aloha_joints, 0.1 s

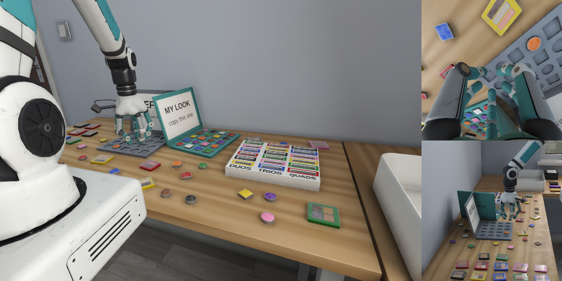R joints -22 19 117 0 44 29, 489 173 64, 0 0 -100, 99 -13 0, 39, tips 0 -27 146, 26 -9 146, 17 23 147, -16 23 147, -26 -9 147. Torso joints 531. Base. Camera -74 -318 333, 86 33 -38, 34 -94 -4
[-0.379, 0.330, 2.043, 0.007, 0.765, 0.508, 0.25, 0.000, -0.027, 0.146, 0.026, -0.009, 0.146, 0.017, 0.023, 0.147, -0.016, 0.023, 0.147, -0.026, -0.009, 0.147, 0.531, 0.000, 0.000, 0.000]

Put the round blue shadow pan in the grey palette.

[-0.255, 0.290, 2.102, -0.006, 0.749, 0.446, 0.25, 0.000, -0.028, 0.146, 0.026, -0.009, 0.146, 0.016, 0.023, 0.147, -0.016, 0.023, 0.147, -0.026, -0.008, 0.147, 0.531, 0.000, 0.000, 0.000]
